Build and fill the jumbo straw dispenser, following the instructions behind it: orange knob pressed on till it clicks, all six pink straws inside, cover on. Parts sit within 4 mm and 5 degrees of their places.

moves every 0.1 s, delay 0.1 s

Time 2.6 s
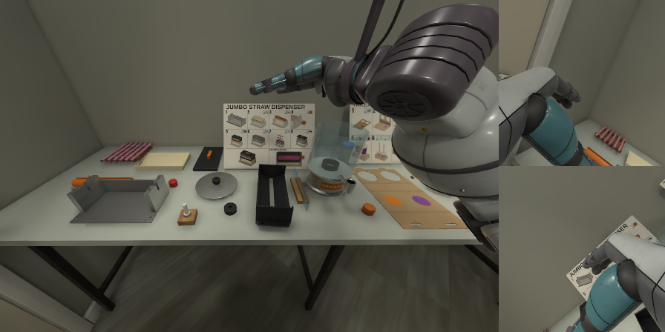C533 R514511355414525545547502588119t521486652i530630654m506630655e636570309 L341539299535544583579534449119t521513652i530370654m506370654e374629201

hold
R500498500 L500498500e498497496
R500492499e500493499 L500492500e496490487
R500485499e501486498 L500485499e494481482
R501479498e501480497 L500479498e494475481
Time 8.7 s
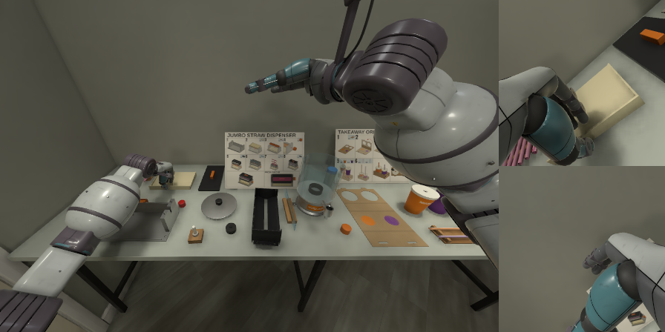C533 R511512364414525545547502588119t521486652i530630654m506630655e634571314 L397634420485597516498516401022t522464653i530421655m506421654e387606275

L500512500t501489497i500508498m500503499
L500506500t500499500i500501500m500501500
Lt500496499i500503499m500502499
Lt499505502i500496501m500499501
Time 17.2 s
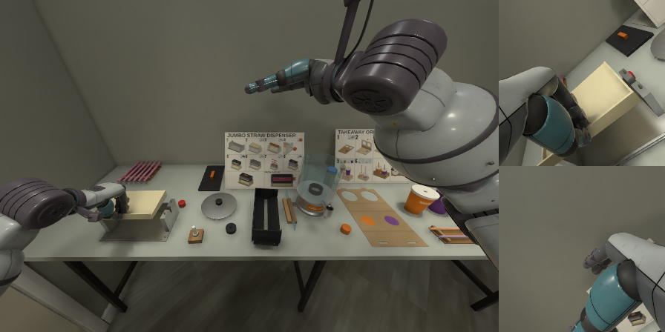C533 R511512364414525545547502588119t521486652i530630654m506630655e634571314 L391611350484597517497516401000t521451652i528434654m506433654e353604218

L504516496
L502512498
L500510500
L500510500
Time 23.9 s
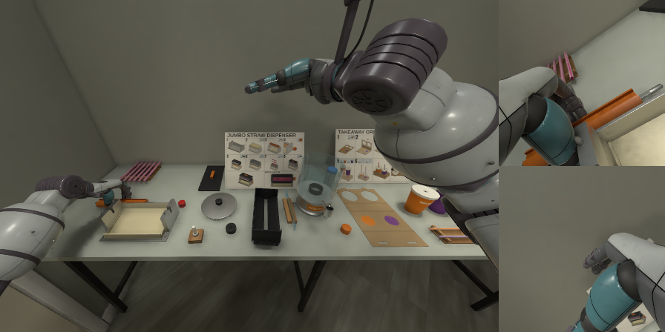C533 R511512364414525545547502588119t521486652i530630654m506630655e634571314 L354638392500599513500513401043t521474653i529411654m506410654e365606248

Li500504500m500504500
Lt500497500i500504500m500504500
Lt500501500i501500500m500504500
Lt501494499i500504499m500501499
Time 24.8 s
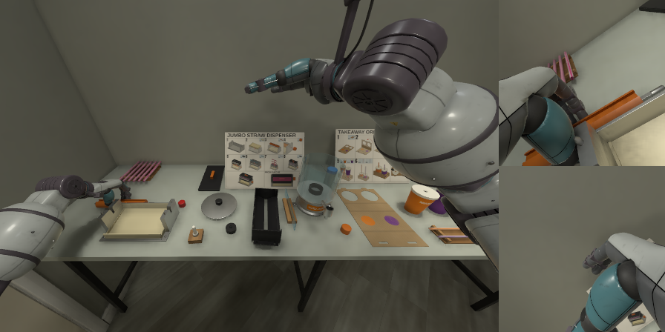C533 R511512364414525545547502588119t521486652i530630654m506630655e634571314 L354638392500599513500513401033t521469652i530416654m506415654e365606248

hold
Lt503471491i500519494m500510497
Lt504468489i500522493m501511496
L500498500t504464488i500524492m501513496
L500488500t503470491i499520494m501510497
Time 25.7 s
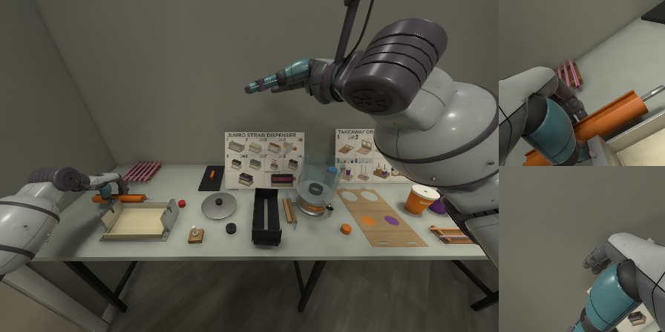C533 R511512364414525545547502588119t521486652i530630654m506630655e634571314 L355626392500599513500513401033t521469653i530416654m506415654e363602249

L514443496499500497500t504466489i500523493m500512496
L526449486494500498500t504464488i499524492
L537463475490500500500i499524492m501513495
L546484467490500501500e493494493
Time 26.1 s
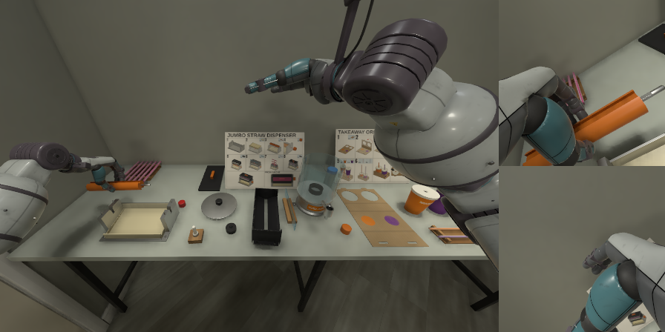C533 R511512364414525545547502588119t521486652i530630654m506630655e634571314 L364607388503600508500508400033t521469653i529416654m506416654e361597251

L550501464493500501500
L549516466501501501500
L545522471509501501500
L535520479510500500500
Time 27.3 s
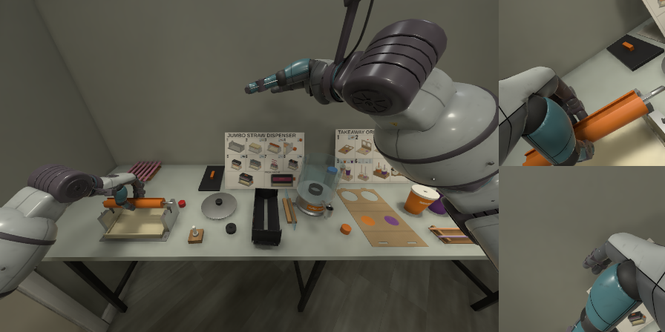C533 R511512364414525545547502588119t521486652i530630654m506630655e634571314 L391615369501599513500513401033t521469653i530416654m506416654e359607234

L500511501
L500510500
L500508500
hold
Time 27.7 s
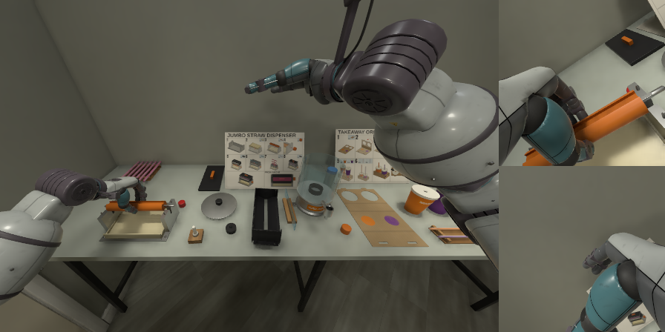C533 R511512364414525545547502588119t521486652i530630654m506630655e634571314 L391620370501599513500513401033t521469653i530416654m506416654e360608233

hold
L500500500
hold
L500501499
L500504499499501500500
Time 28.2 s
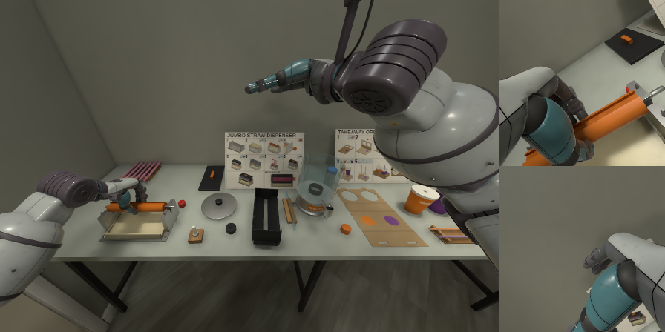C533 R511512364414525545547502588119t521486652i530630654m506630655e634571314 L391620370501599513500513401033t521469653i530416654m506416654e360609233

L500509499499502499500
L500514499
L500516499
L500513500
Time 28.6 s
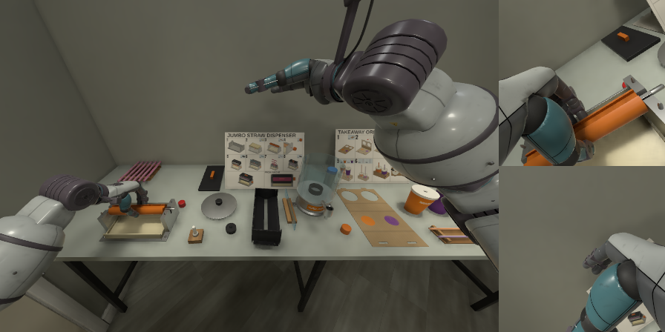C533 R511512364414525545547502588119t521486652i530630654m506630655e634571314 L391626369502599512499512401033t522469653i530416654m506416654e361610232

L500509500
hold
hold
hold
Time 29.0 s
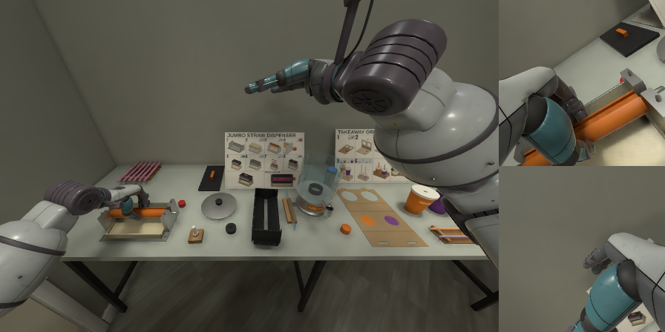C533 R511512364414525545547502588119t521486652i530630654m506630655e634571314 L391628369502599512499512401033t522469653i530416654m506416654e361611231

L500500500t502481495i500512497m500506498
L500500500499500500500t499500500i500501500m500501500
Lt500501500i500499500m500499500
L500500500500500500500
Lt500500499i500499500m500499500
L500498500i500499500m500499500
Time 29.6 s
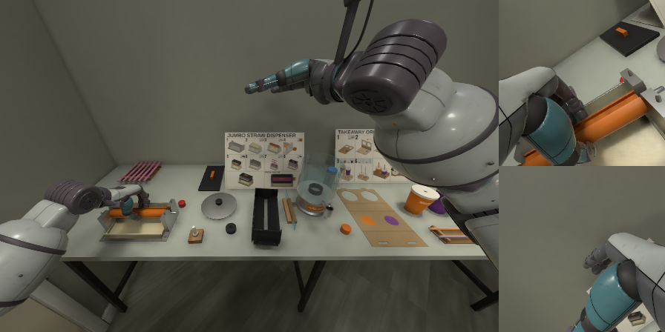C533 R511512364414525545547502588119t521486652i530630654m506630655e634571314 L391628369502599511499511401037t522472653i530415655m506414654e361611231

L500488500t500504500i500495500m500495500
L500476499t500505500i500494500m500494500
L501470495501499499500t500504501i500496500m500496500
L503469488503499499500t500501500
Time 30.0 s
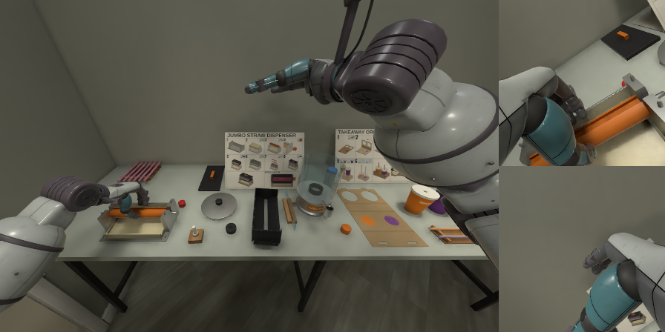C533 R511512364414525545547502588119t521486652i530630654m506630655e634571314 L391622369502599512499512401046t521476653i530409655m506409654e360608232

L507472471508497497500t500499500
L511475456512496495500
L513478447513495494500e486500437
L514478446513495494500
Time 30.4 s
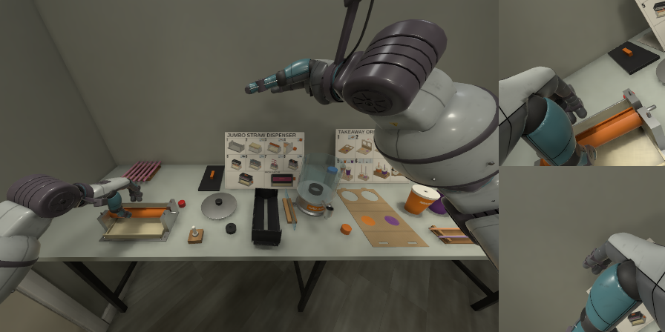C533 R511512364414525545547502588119t521486652i530630654m506630655e634571314 L395610356506597525505524403046t521476653i530409655m506409654e355608214

L513480451512496494500e490492438
L512483457511497494500e492487443
L511485461510497494500e496490448
L511485461509497494500e504498451
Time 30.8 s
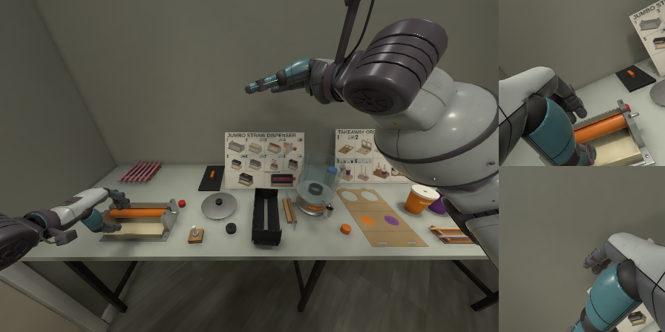C533 R511512364414524545547502588119t521486652i530630654m506630655e634571314 L400601337511590542513540409046t521476653i530409655m506409654e352605190

L511485462509497494500e519519456
L509487467508497495500e527530463
L506492474506497496500e524526472
L503494485504498498500
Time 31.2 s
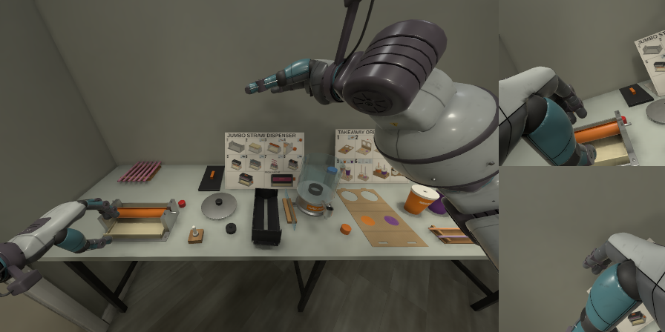C533 R511512364414525545547502588119t521486652i530630654m506630655e634571314 L404596324516584552520549415046t521476653i530409655m506409654e358611177

L501498494
hold
hold
hold
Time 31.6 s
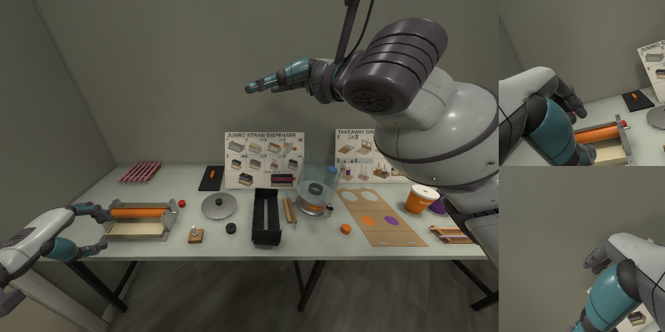C533 R511512364414525545547502588119t521486652i530630654m506630655e634571314 L405594320516582556522552417046t521476653i530409655m506409654e362614172

Le505507502
Le514519506
Le522528509
Le525530511
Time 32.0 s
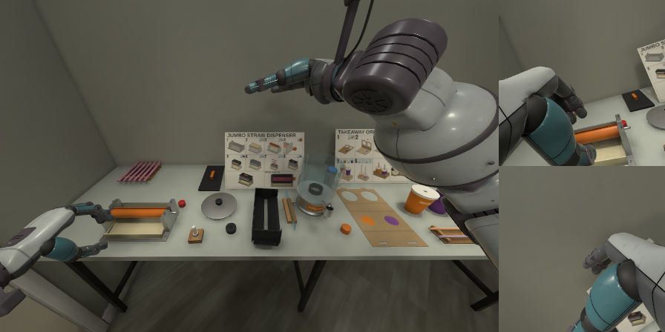C533 R511512364414525545547502588119t521486652i530630654m506630655e634571314 L405594320516582556522552417046t521476653i530409655m506409654e367621174

Le526530513
Le527530514
Le528528515
L500501500e528527516
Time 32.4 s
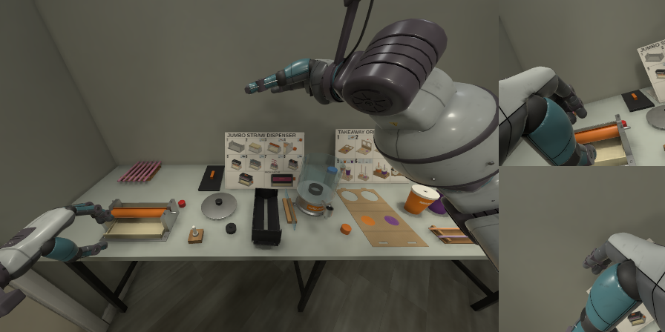C533 R511512364414525545547502588119t521486652i530630654m506630655e634571314 L405594320516581556522552417046t521476653i530409655m506409654e375631178

Le529526518
Le530525519
Le531522520
Le531521521
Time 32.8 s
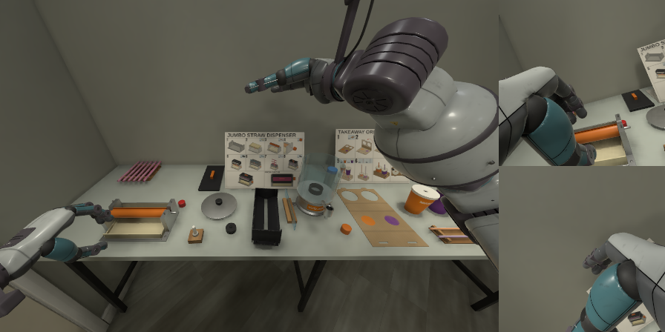C533 R511512364414525545547502588119t521486652i530630654m506630655e634571314 L405594320516581556522552417046t521476653i530409655m506409654e391644187

Le532520522
Le529517521
L501500500499500500500
hold
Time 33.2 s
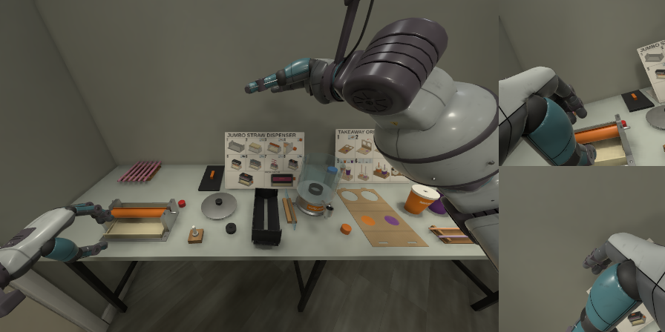C533 R511512364414525545547502588119t521486652i530630654m506630655e634571314 L405594320517582555522552417046t521476653i530409655m506409654e402651194

hold
hold
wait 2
Rt500503501i500497501m500496500
Rt500507501i500493501m500493500
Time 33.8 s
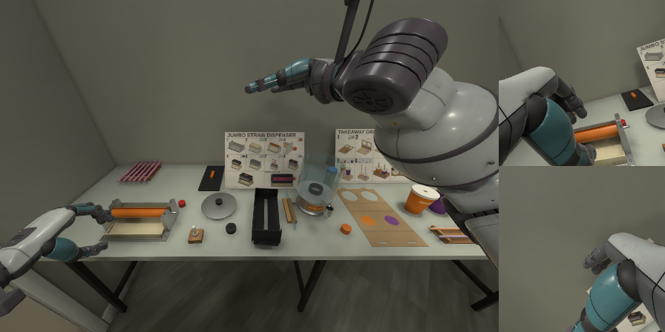C533 R511512364414525545547502588119t521486652i530630654m506630655e634571314 L405594320516582555522551417046t521476653i530409655m506409654e401650194

Rt500510501i500490501m500490500
Rt500511500i500490500m500490500
Rt500510500i500491500m500489500
Rt500510500i500490500m500489500
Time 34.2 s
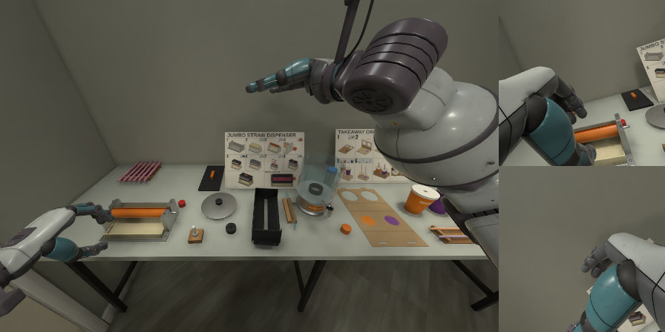C533 R511512364414525545547502588101t522497653i530618655m506620654e634571314 L405594320516582555522551417046t521476653i530409655m506409654e401650194

Rt500510500i500490500m500489500
R499500500500499500500t500511500i500490500m500489500
R498501500499498500500t500511500i500490500m500489500
R496502499498497501500t500502500i500499500m500499500
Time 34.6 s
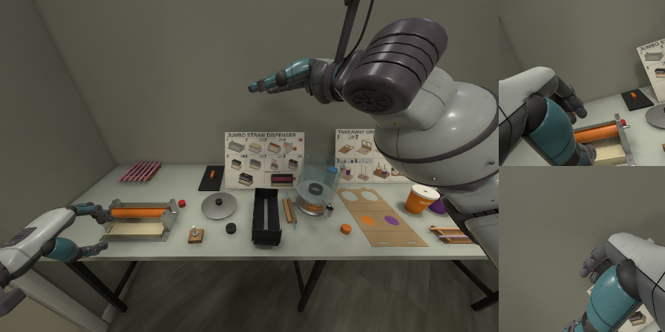C533 R511512364414525544546502589072t522512653i530604655m506604655e634571314 L405594320516582555522551417046t521476653i530409655m506409654e401650194

R493503498498496501500t501514499i500492499m500496499e501499499
R491504497498494501500t500499500i500498500m500497500e503498497
R489504496497492502500t500502500i500496500e504498496
R487505494495491503500t500507500i500494500m500497500e504499497
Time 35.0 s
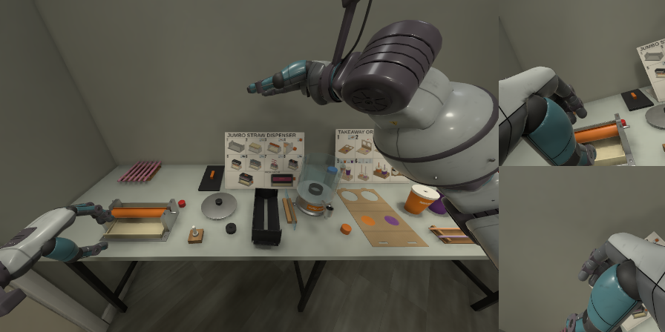C533 R508514363411525537540506592059t522519653i530598655m506599654e635571313 L405594320516582555522551417046t521476653i530409655m506409654e402650194

R485505493495490504500t501521497i500486498m500495499e504499497
R484505491494488505500t500499500i500500499m500499500e504500496
R483504490493487506500i500506501e506500495
R484502489493486508500t499488501i500508501m500502501e507499493
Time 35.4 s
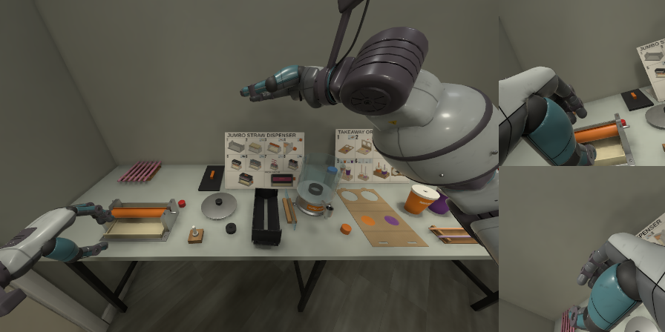C533 R501516359405521521525515596046t522527653i530592654m506595654e636571312 L405594320516582555522551417046t521476653i530409655m506409654e401650194

R484500487492486509500e507499494
R485498486490485511500e508499493
R487494486489485513500e508498493
R490491487489485515500e510499491
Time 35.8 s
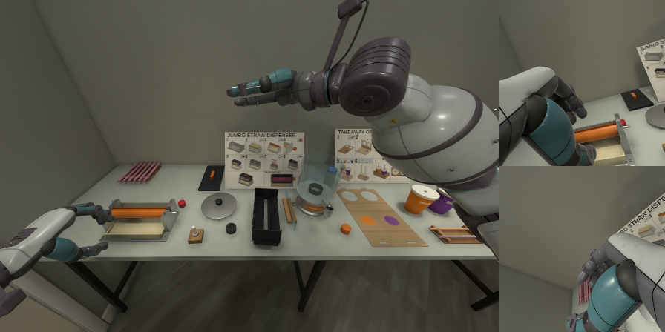C533 R494515353401511502505527596057t521519653i530597655m506597655e638571311 L405594320516582555522551417046t521476653i530409655m506409654e401650194

R493487488488485517500e507499492
R497481491487486519500e507498492
R501477495485488521500e508498492
R506474500484489523500e509497491
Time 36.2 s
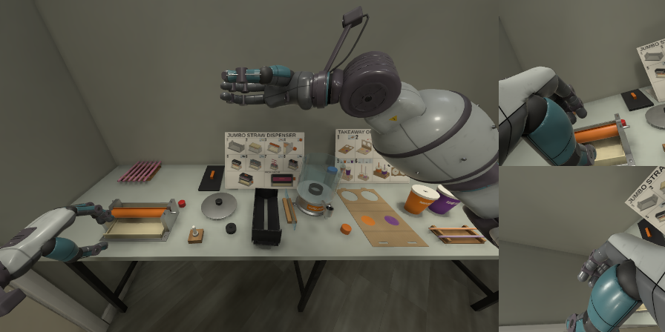C533 R491507347404482480474543586058t521519653i530597655m506597655e642570307 L405594320516582555522551417046t521476653i530409655m506409654e401650194

R512471506484491524500e509497491
R518468513483493526500e509498491
R525468522482495528500e508498491
R532469531481498529500e509498490
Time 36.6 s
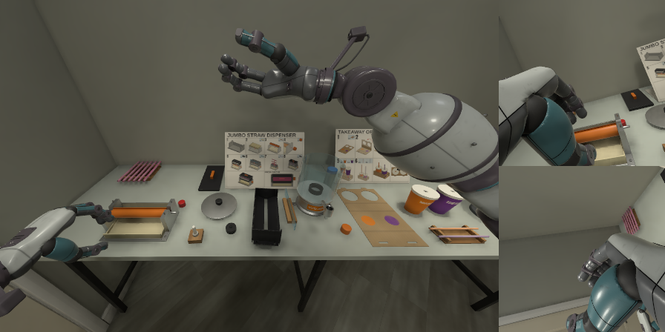C533 R497493350420445477447548570058t521519653i530597655m506597655e645568303 L405594320517582555522551417046t521476653i530409655m506409654e401650194

R539472539480501529500e509498490
R546476546479504530500
R553484553478507530500e509496490
R559492559477510530500e509495490
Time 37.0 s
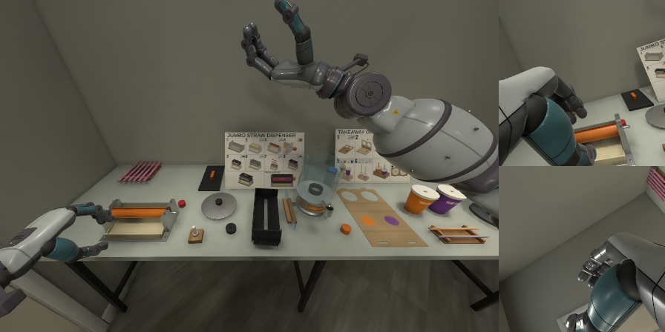C533 R513481365445417496432542560058t521519653i530597655m506597655e648568300 L405594320517582555522551417046t521476653i530409655m506409654e402650194

R565503562477512530500e509494490
R570513564476515529500e508493491
R574523563475516529500e507495492
R577530562473516531500e505493495
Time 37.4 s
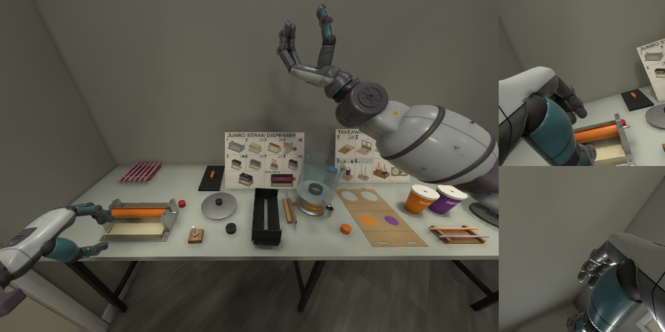C533 R541481392485406530426531559058t521519653i530597655m506597655e651567296 L405594320517582555522551417046t521476653i530409655m506409654e401650194

R577536561471514536500e502493500
R574539557471511542500e497494506
R568542552473509546500e493495511
R561544545475509549500e491494514
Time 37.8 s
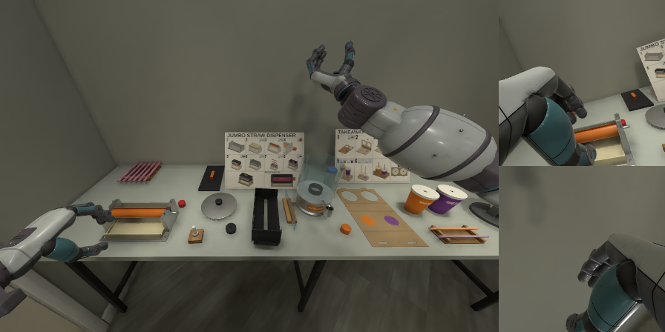C533 R579498421543436564425514564058t521519653i530597655m506597655e652564297 L405594320516582555522551417046t521476653i530409655m506409654e401651194

R552546537477510550500e490493515
R543545527480511549500e489491516
R535546519482513546500e489494515
R527545513483514544500e490493514
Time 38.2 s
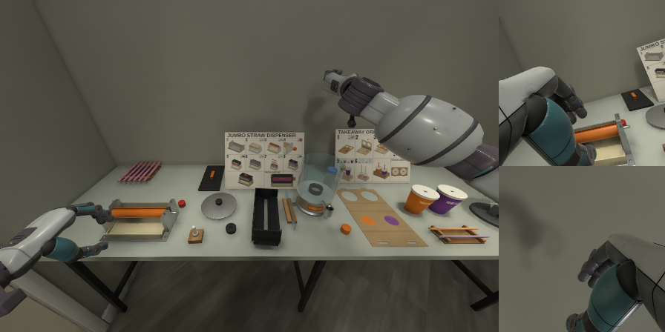C533 R600517435574492567432487573058t521519653i530597655m506597655e649562301 L405594320516582555522551417046t521476653i530409655m506409654e401650194

R520542507485515541500e490492513
R514538502486516538500e491491512
R508533497487516534500e491490512
R505528494488516530500e492492510
